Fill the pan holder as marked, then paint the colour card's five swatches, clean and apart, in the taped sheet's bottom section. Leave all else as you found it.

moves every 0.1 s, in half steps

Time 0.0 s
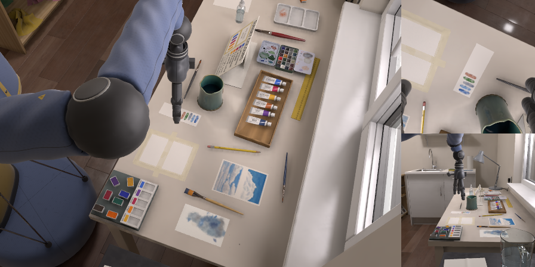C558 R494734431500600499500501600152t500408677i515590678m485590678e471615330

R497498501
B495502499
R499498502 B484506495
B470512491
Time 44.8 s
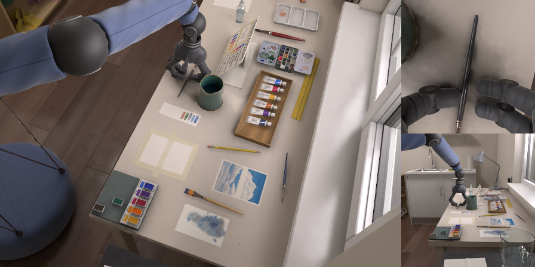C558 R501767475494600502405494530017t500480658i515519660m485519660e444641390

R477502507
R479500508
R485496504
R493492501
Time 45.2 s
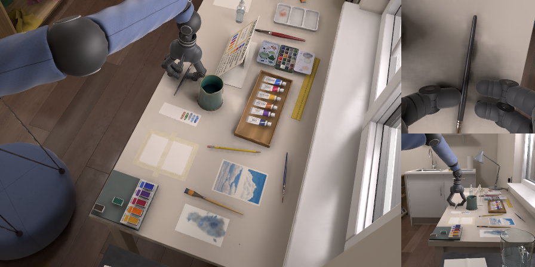C558 R497767476494600502405494530017t500480659i515519660m485519660e444640389

R494486493t500499501
R494480484
R492484474t500500499
R492492470
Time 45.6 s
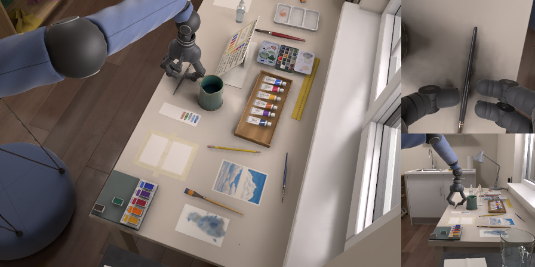C558 R496764473494600502405493530018t500479659i515519660m485519660e445638385

R494496475
R495496487
hold
hold
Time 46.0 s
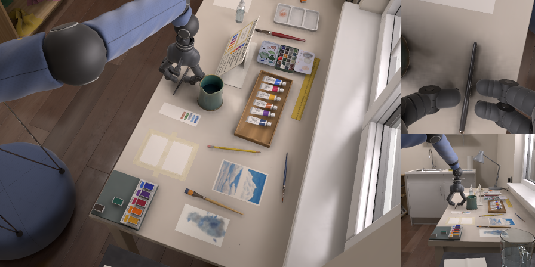C558 R496764469494600502405493530018t500479659i515519660m485519660e445637381

hold
R498498504500510500500
R497500507500518500500
R497510505500514500500
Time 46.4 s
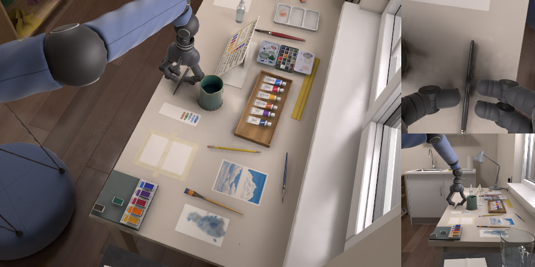C558 R496764470494600502407493536018t500479658i515519660m485519660e445638380

R498520504
R497518501
R497510501
R497506501
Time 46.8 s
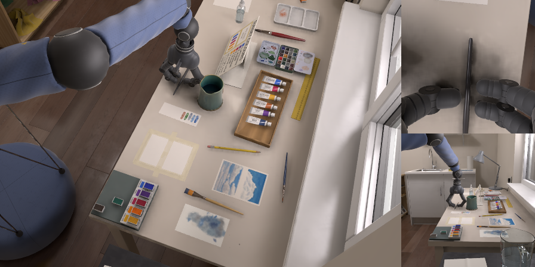C558 R496767470494600503408493538017t500480657i515519660m485519660e446640381

R497508501
Rt500499502
Rt500503502i500495500m500495500
hold
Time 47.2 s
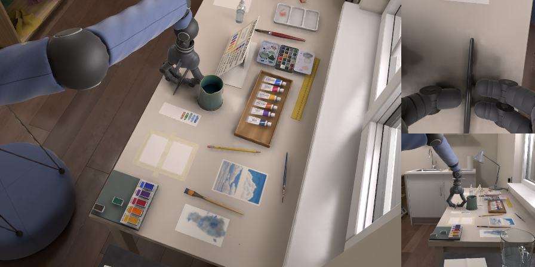C558 R496768470494600502408494538013t500482657i515517660m485517660e446641381

Rm500495500
Rt500502502i500495500m500495500
Rm500495500
Rt500502502i500496500m500495500
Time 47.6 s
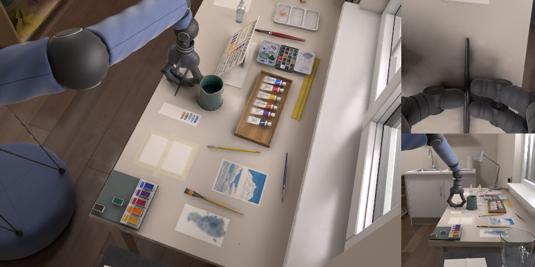C558 R496768470494600502408494538004t500485657i515512660m485512660e446641381

Rt500502502i500496501m500495501
Rt500497502i500496501m500501501
Rt500501500i500499499m500498499
hold
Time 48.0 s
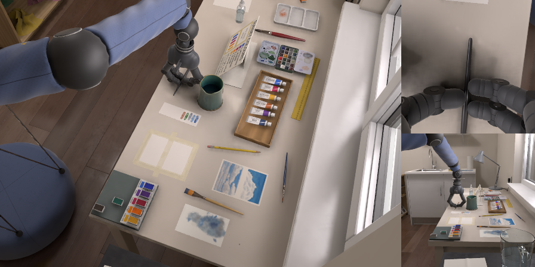C558 R496768470494600503408494538002t500486657i515509660m485510660e446641381

Rt500503500i500499499m500497499
hold
hold
R496494500
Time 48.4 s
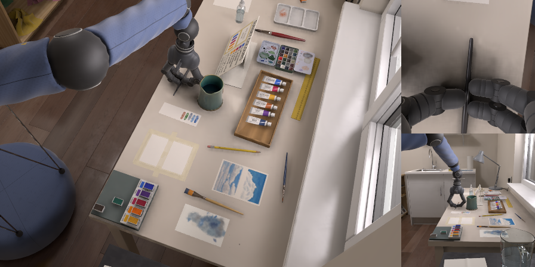C558 R496768470494600503408493538001t500486657i515510659m485510660e446641381

R496480500500498500500
R504454497498486499500
R513424495495470497500t500503498i500497499m500497499e479438534
R525402490489448495500t500504498
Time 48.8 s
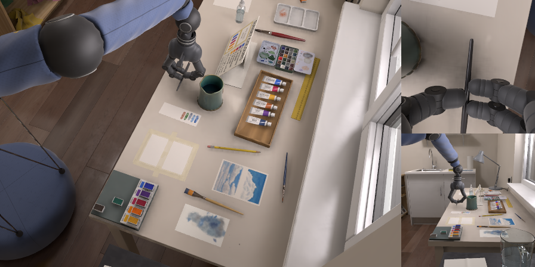C558 R498756469495600499403495524000t500486658i515509660m485509660e444633383

R533392487484430492500
R536394484477424492500t500505497i500496498m500496498
R536404484475424488500t500506497m500495498e452432577
R535420486469426485500e462460566
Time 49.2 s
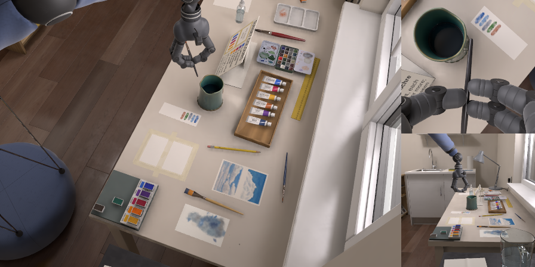C558 R506735465507598484405501469000t500487658i515509660m485509660e434613397

R534436485465428481500e463466564
R529448485463430476500t500507496i500495498m500494497e467466546
R527454484464432469500e475464519
R526456482468434465500t500508495i500494497m500493497e487464485
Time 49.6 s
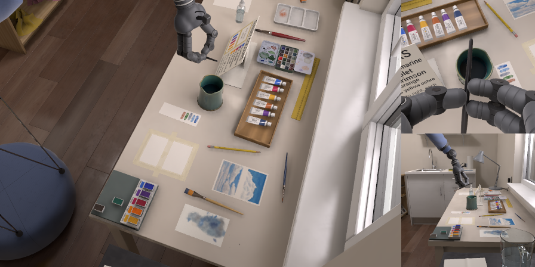C558 R514724461536588470433502426000t500487658i515509660m485509660e427604404

R527458480471434462500e497466454
R527464480479434461500t500509494i500493496m500492496e501466432
R527466480484436459500e496458425
R527468480490436455500t500510493i500492496
